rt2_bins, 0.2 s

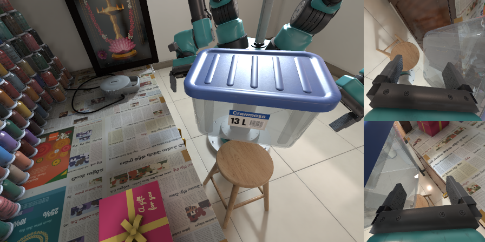R 651 -74 924, 75 47 -46, 43 -88 -19, 90. L 588 345 911, 44 -49 -75, 6 -82 56, 91. Camera 1108 238 1283, -57 -44 -70, -55 83 -8

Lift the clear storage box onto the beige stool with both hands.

0 102 142 106 128 128 124 0 108 143 106 129 128 124 0
